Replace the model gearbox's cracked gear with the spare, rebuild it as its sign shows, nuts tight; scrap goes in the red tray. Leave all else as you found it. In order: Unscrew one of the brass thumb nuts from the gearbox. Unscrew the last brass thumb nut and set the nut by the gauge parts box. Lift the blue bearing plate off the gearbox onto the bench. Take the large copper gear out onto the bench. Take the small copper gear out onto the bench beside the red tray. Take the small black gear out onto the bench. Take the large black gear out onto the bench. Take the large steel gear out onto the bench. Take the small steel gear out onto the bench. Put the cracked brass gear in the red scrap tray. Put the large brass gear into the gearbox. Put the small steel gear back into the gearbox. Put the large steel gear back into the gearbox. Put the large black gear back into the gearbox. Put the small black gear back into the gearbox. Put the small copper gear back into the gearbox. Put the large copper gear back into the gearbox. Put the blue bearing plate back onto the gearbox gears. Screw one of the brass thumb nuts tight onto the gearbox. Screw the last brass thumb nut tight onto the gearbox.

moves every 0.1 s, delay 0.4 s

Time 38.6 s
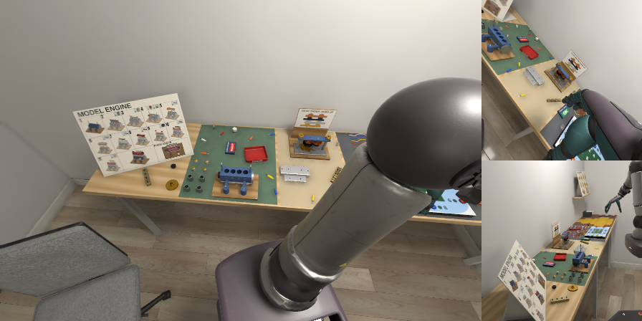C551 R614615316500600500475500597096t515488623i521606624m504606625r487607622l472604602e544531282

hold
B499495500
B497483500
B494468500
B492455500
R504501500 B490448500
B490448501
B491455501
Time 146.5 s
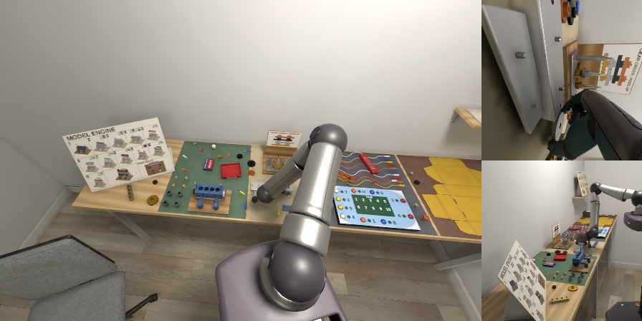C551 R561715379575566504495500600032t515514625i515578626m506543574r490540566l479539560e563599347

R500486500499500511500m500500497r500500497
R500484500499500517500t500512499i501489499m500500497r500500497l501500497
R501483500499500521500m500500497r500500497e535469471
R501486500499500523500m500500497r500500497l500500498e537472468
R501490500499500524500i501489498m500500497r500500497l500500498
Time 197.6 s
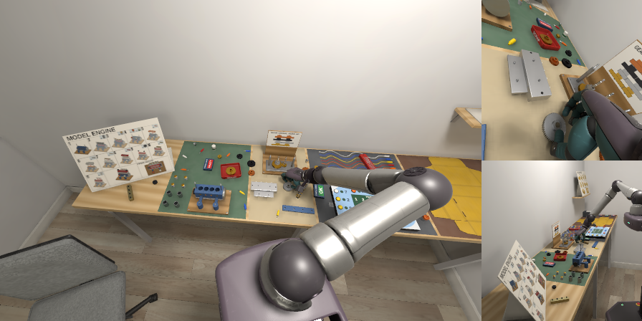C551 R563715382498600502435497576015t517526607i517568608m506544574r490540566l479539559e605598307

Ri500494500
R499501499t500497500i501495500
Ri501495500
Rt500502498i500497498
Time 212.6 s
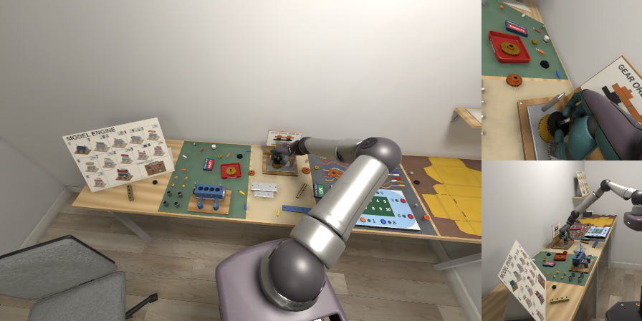C551 R551704414498600502435497576015t517526607i517568608m507544569r490540562l479540556e588595329

R481468497t500502499i500498499
R463478497t500505498i501495498m500500498r500500498l500500499
R446488499t500502499i500498499m499500500r500500499l500500501
R436495504t501504499i501496499m500500498r500500498l501500499
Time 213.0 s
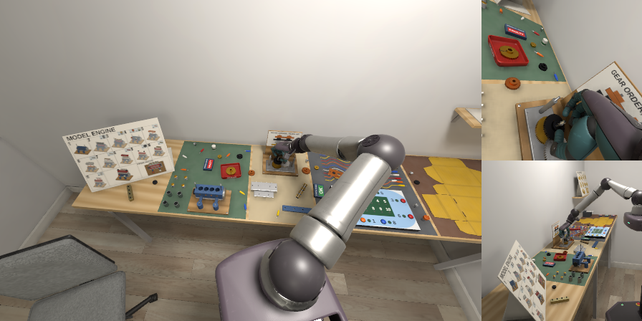C551 R551698414498600502435497576015t517526607i517568608m507544574r490540566l478539559e588592328

R433498511t500498501i499502501m500500501r500500501l501500501
R433499517t500498501i500502501
R436500524
R438500530
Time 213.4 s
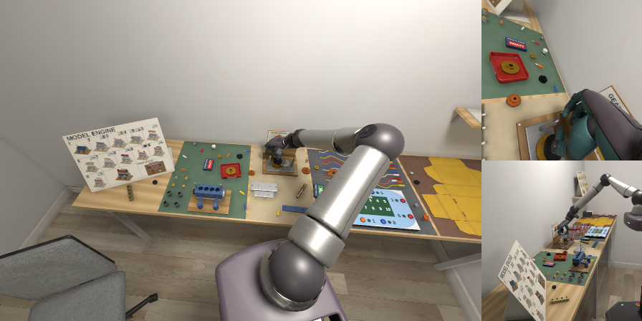C551 R539692414498600502435497576010t517529605i518564607m506544573r490540565l478539559e583584330

R443508534
R449519535
R459533531
R470543523
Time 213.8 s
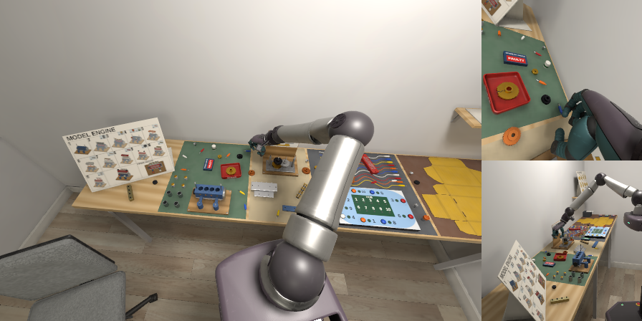C551 R518692420498600502435498576012t517528606i518566608m506544574r490540566l479539559e568582339

R482546515
R491541507
R496530503
R498517500
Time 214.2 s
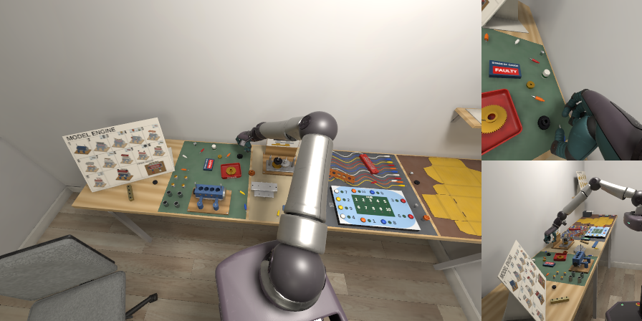C551 R503698431498600502435498576012t517528606i518566608m506544574r490540566l479539560e553589348

hold
R500502499500500500500
hold
hold
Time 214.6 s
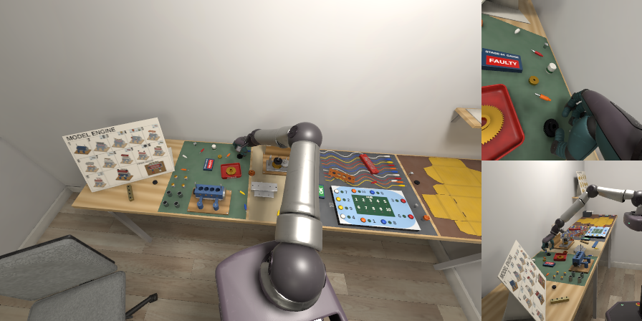C551 R499711434498600502435498576012t517528606i518566608m506544574r490540566l479539560e548602352

R500505499
R500511499
R500515499
R501515499
R501512499
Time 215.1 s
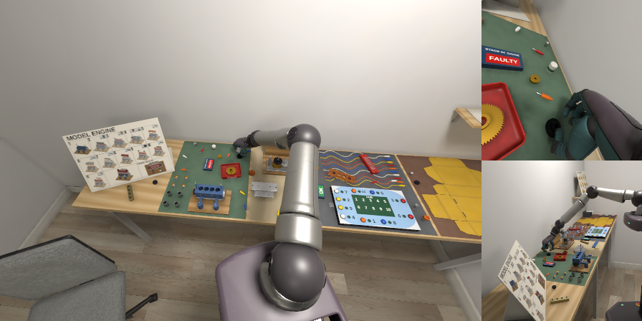C551 R499712434498600502435498576012t517528606i518566608m506544574r490540566l479539560e548604353

R501507499
hold
R500501499t500505500i500495500
hold
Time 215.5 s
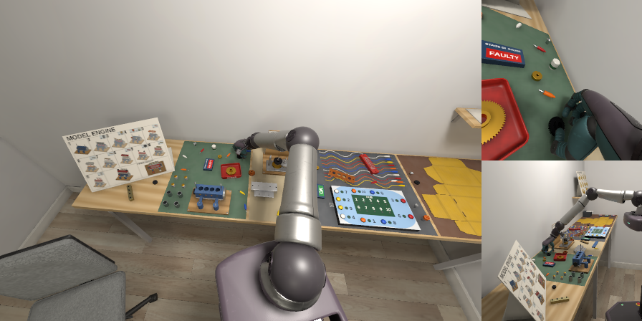C551 R499717434498600502435498576012t517528606i518566608m506544574r490540566l479539560e548608353

Ri500495500
Rt500498500i500499500
R500501498t501501499i501497499m500500499r500500499l500500499
Rt501505497i501495497m500500497r500500497l500500497
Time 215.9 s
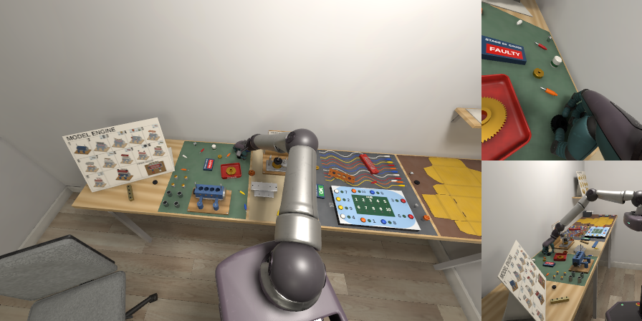C551 R499718434498600502435498576011t517529606i518565608m506544574r490540566l479539560e548609353

Rt501507497i501494497
Rm500500497r500500497l501500497
Rt500507498i501492497m500500497r500500497
R500498499m500500497l501501498
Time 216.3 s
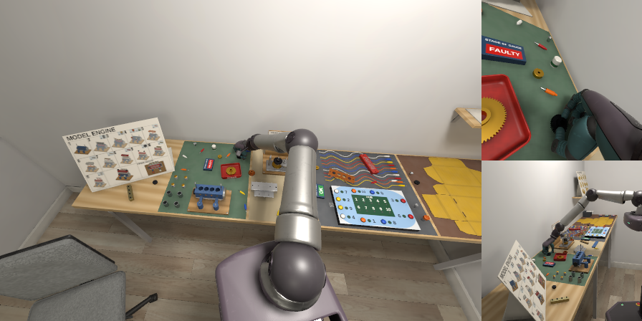C551 R499718434498600502435498576008t517530606i518562608m506544574r490540566l479539559e548609353

R500495499m500500497r500500497l500500498
R500488499
R500478500m500500497r500501497l500500498
R502465499t500506497i501493497m500500497l500501498
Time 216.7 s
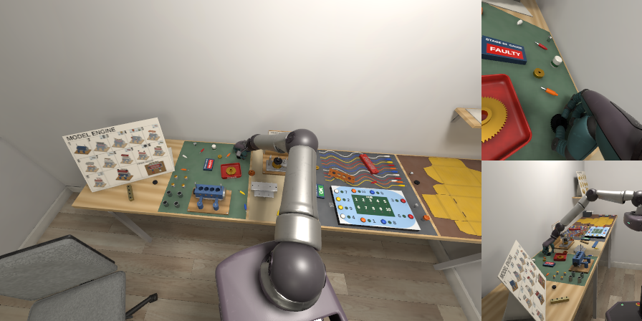C551 R499718434498600502435498576006t518532606i518562607m506544570r490540562l479540556e548609353

R504452497t500503498i501496498
R510443491t500502499m500501499r499501499l500501499
R519440484r499502500
R531448476t500503499i501495498r500502500
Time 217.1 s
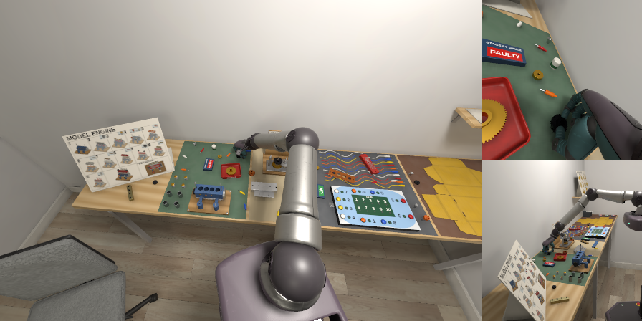C551 R499716434498600502435498576006t518532606i518561608m506544566r490540559l479540553e548607353

R543461468t500504498i501494497r500501499
R553476465t501505498m500500499r500501499
R559488464t501506497i501493496l500501499
R563495467i501492496
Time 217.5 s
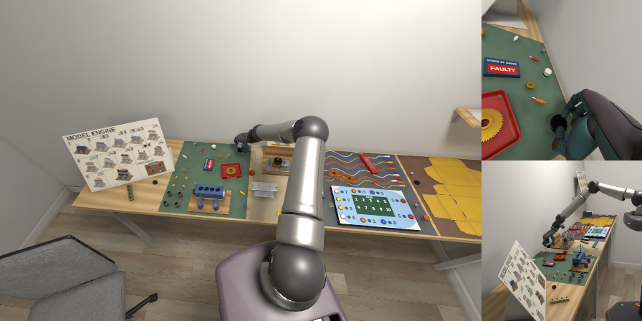C551 R502700432498600502435497576007t518532606i518562608m506544564r490542557l478541552e551592349

R565498471t500507497
R568499477
R570499482
R568499487
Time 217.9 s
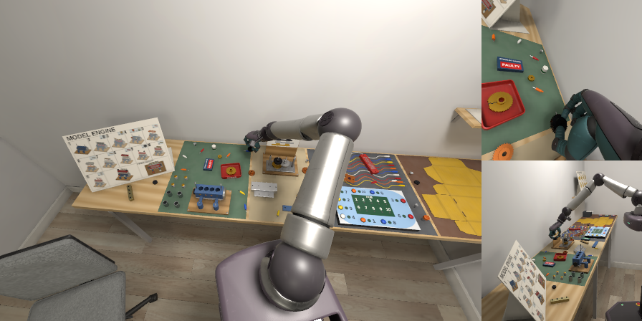C551 R517690422499600502435497576007t518532606i518561608m507545563r490543556l478542551e565581340

R565499493
R556502496
R543505499
R528507500
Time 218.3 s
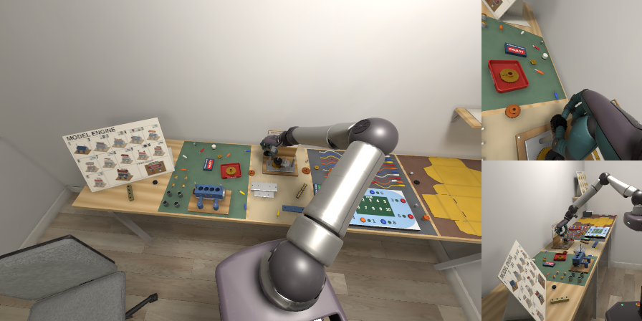C551 R538690414498600502435497576007t518532606i518561608m507545563r490543556l478542551e580582330

R515505500t500505497i501493497r500500499
Rt500503498i501496498
Rt500502499m500500501r500500501l501499501
hold
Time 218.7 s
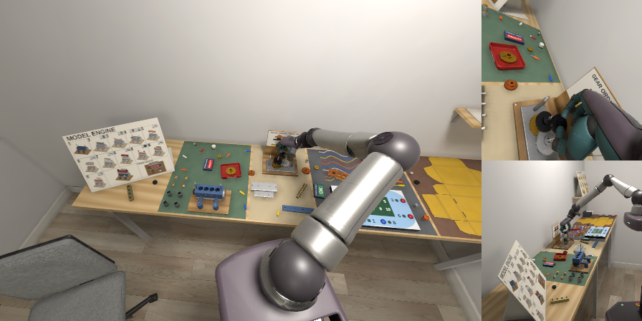C551 R557690413498600502435497576007t518532606i518561608m507545563r490543556l478542551e590586323

Rr500499501
Rm500500501r500499501l500500501
R499501499
R499504499
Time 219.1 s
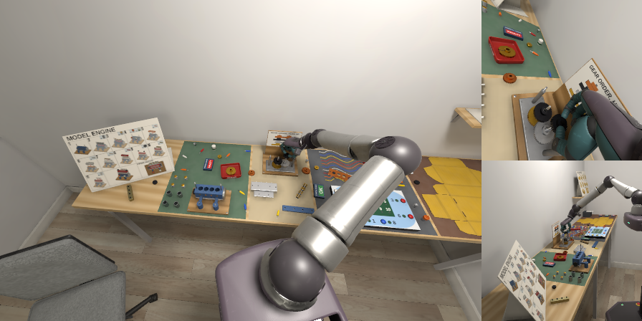C551 R561692413498600502435498576007t518532606i518562608m507545563r490543556l478542551e591588323

R499508499
R500510499
R500514499
R499518499
R499522499
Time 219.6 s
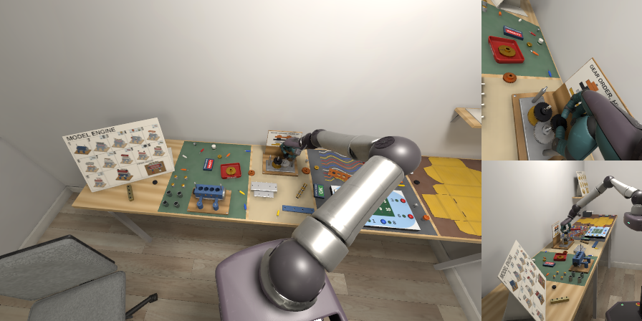C551 R561692413498600502435498576007t518532606i518562608m506545564r490542558l478541552e591588323

R499522499
R499519499
R499513499i500497499
R499506499t500501500i500499500
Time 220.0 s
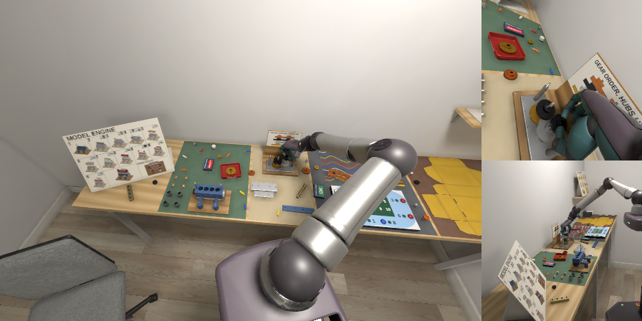C551 R561697413498600502435498576007t518532606i518562608m506545565r490542558l478541552e592592324

R500500499t500499500i500501500
Rt500496501i500503500
Rt500495500i500505500
hold
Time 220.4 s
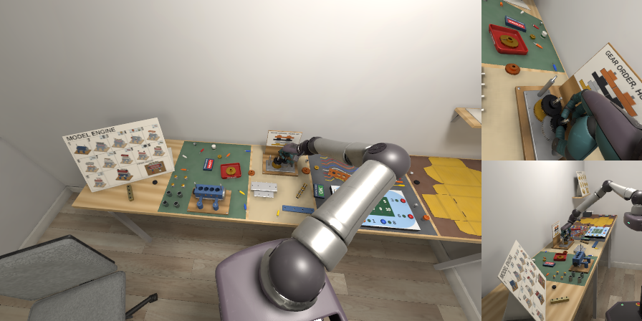C551 R561703413498600502435498576007t518532606i518562608m506545565r490542558l478541552e592597325

Rm500500501r500500501l500500501
Rm500499505r500500502l501498503
Ri499500500m500500506l500499503
R499494499m500500506r500497504
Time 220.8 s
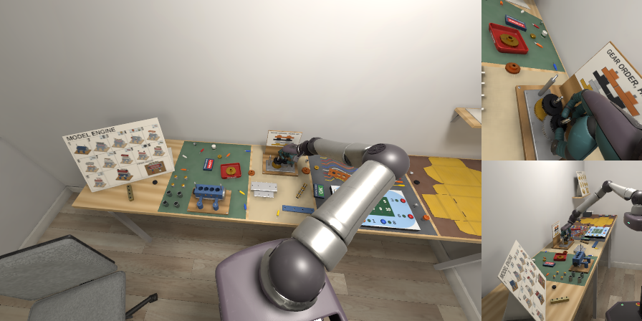C551 R561704413498600502435498576012t518528607i518565608m506545565r490542558l478541552e592597325

R499484499m500500505r500498504l500500502
R497473498r500498503
R494465498500499500500r500500502l500500502
R481468495500498500500t500502499i501498499r500501503l501499503
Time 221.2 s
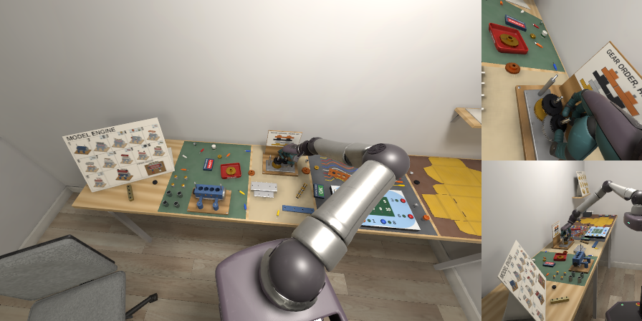C551 R561704413498600502435498576015t518526607i517567608m506544570r490542560l478540555e592597325

R463478492500496500500t500505498i501495498m500500499r500501500l501499501
R446489488500495500500t499502499i500498499m500500501r500500501l501499501
R436495486500494500500t500500501i500501501r500500501l500500501
R432498485500493500500
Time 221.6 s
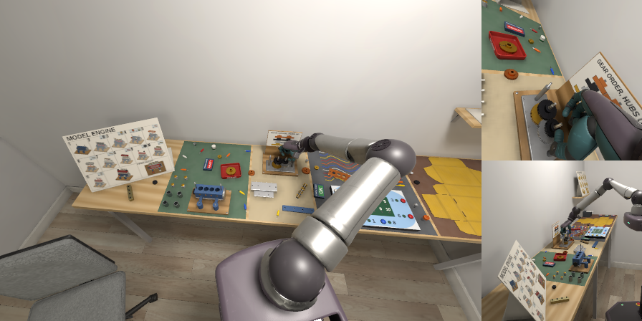C551 R560696413498600502435497576015t518526607i517567608m506544574r490539564l478540557e592592324

R431500485500493500500
R434507486500493500500
R439519487500494500500
R450533489500494500500
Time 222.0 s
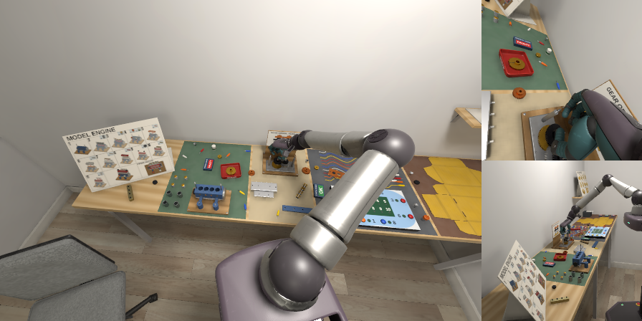C551 R544692410498600502431498572011t517528606i518565608m507544574r490540566l479539559e587585326

R463544491500494500500
R478546494500495500500
R488542496500496500500
R495531497501497500500
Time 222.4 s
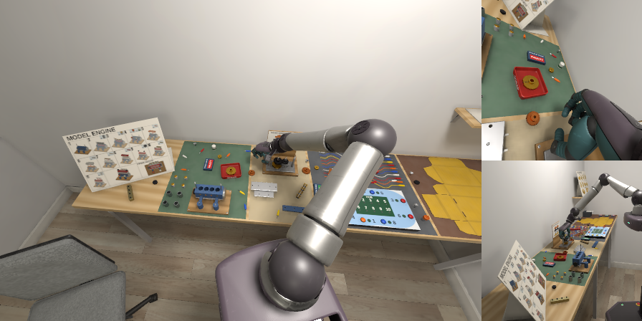C551 R523695406498600502426498567012t518528607i518566608m506544575r490540566l478539560e579583332

R498518498
hold
hold
hold
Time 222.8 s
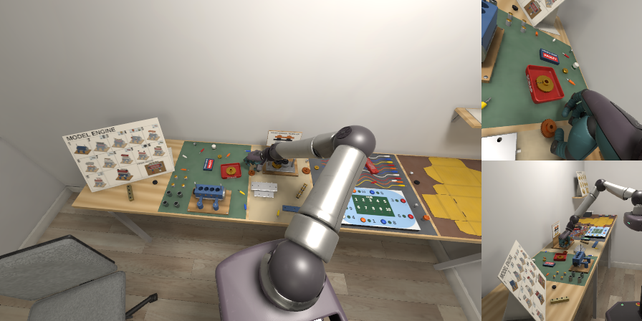C551 R516709404498600501422498563012t518528607i518566608m506544575r490540566l478539560e576593339

hold
R499505499
R499511499
R499515499
R500515499
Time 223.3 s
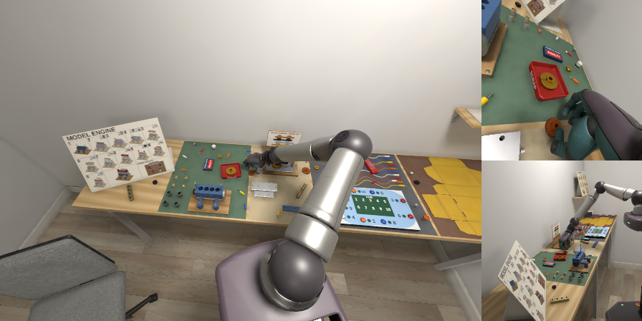C551 R515712404498600502421498562012t518528607i518566608m506544575r490540566l478539560e576598340

R500511499
R500508499
hold
Rt500505500i500495500
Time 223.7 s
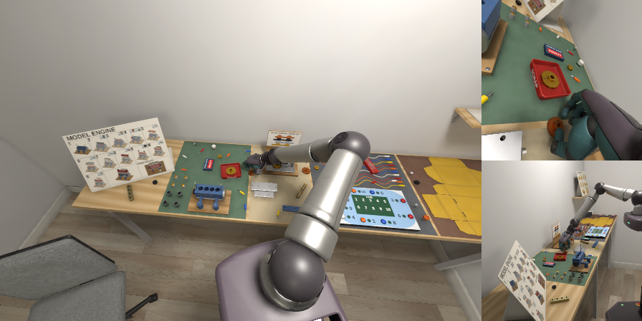C551 R515715404498600502421498562012t518528607i518566608m506544575r490540566l478539560e576600340

hold
Rt500503500i500495500
Rt500499500i500499500
Rt500502498i500497498m500500498r500500499l500500499
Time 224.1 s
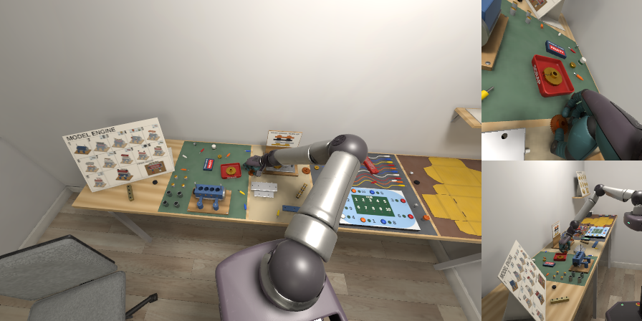C551 R515718404498600502421498562012t518528607i518566608m506544575r490540566l478539560e577603341

Rt500505497i501494497m500500497r500500497l501500497
Rt500507497i501493497m500500497
Rm500500497r500500497l501501497
Rt501507497i502492497m500500497r500500497
R500498498m500500497r500500497l500500498
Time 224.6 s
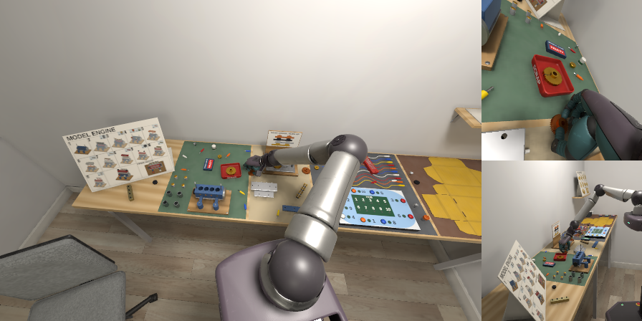C551 R515718404498600502421498562008t518530606i518562608m507544574r490540566l478539559e576603341

R500495498m500500497r500500497l500500498
R500489498
R500480499m500500497r500501497l500501498
R500469500500501500500
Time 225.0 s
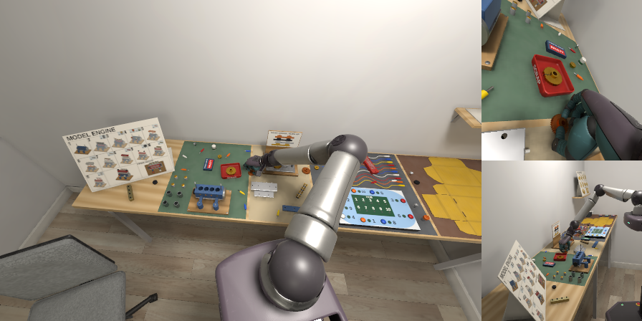C551 R515718404498600502421498562007t518531606i518562608m507544570r490540562l479540556e577603341

R502457500500503500500m500500497l500501498
R507449501500504500500r499501499
R515443503500506500500
R526447506500507500500m500501499r500501499l500501499
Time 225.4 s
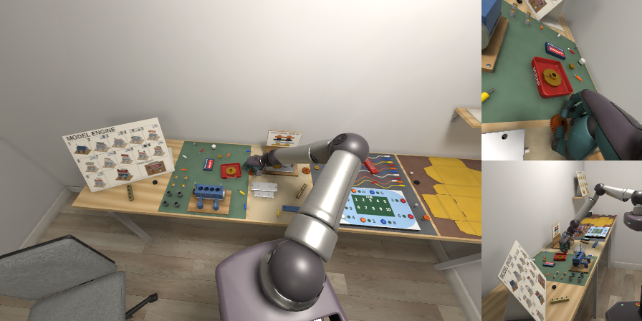C551 R515716404498600502421498562006t518532606i519561608m507544567r491540559l479540553e577601340

R539457509500507500500e508469479
R551471512499507500500
R558484515499507501500r499501499
R560492516500507500500
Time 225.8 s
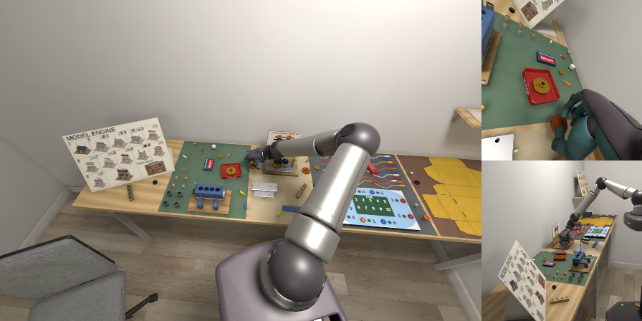C551 R517701405498600502424498565006t518532606i519561608m507544564r490541557l478541552e576588336

R556498514500506500500
R547501511500505500500
R536505508500504500500
R523507505500503500500
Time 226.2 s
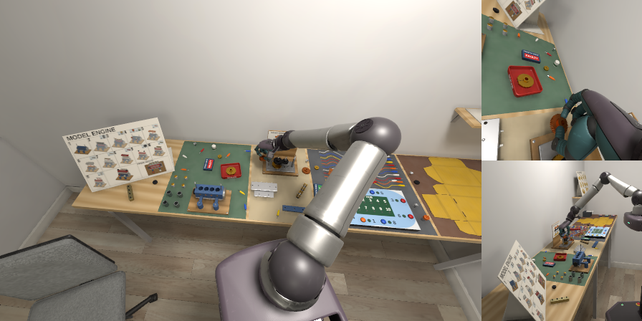C551 R531690409498600502429498571007t518532606i519561608m507545563r490542556l478542551e580580330

R513505502
hold
R501500499
hold
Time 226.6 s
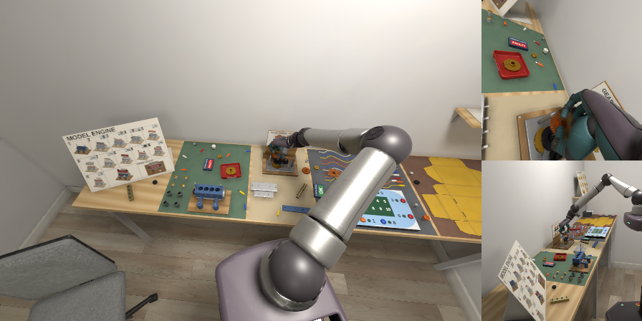C551 R548690413498600502434498575007t518532606i519561608m507545563r489543556l478542551e585584327

hold
R499501499
R500504499
R500507499
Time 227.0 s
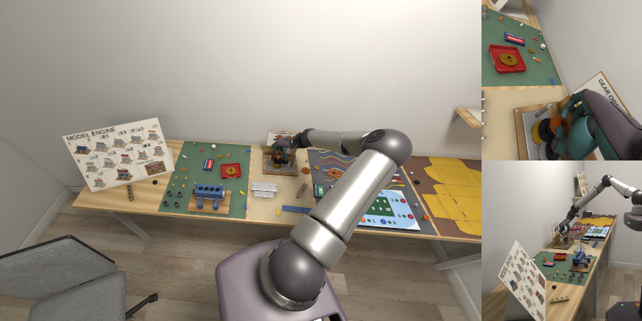C551 R551692414498600501435498576007t518532606i519561608m507545563r489543556l478542551e587586327

R500510499
R500514499
R500518499
R500516499
R499512499t500505498i500494497
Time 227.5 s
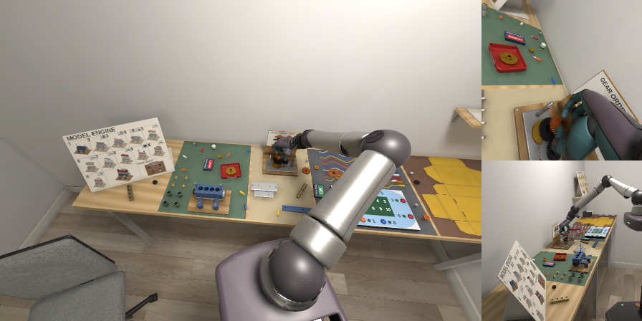C551 R551693414498600501435498576007t518532606i519561608m507545563r489543556l478542551e587587327

Rt500502499i500498499
R499501499t500499500i500501500
R500498499t500496500i500503500
Rt500494501i500505500
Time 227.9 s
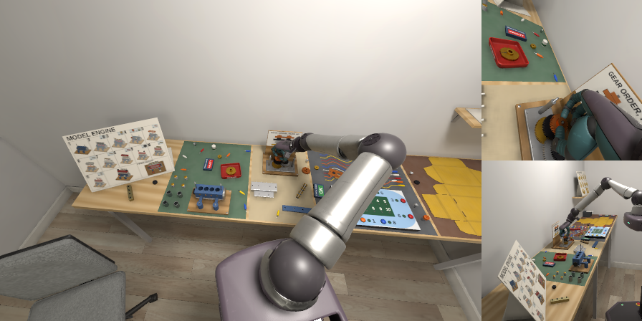C551 R551699414498600501435498576007t518532606i519561608m507545563r489543556l478542551e587591328

Rt499495500i499505500m500499505r500500503l500498503
Rt499498500m500498507r500499504l500499503
Rm500498507r500498507l501498506
Rt500501500m500500506r500500504l501500504
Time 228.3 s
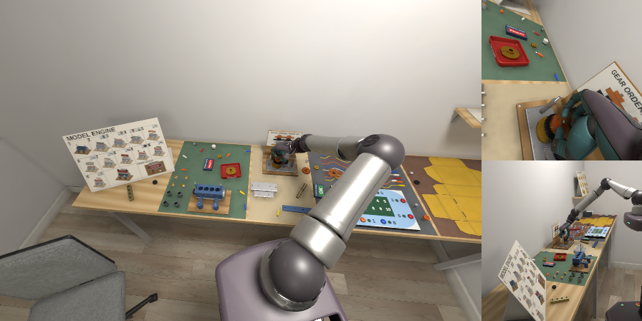C551 R551700414498600502435498576011t518529606i519564608m507545563r489543556l478542551e588592328

R499494499r500501503l500500503
R499484499r500500502l500500502
R507477497m500500501r500500502
R522476495
